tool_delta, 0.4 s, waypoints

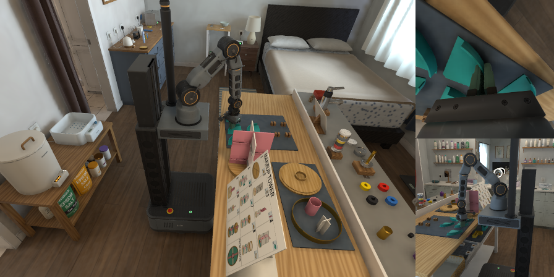R 193 874 1191, 0 100 0, -68 0 73, 4. Base. Camera 900, 2 64 77, 100 -3 0

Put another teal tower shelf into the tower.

R500500491500500500496 B500500500
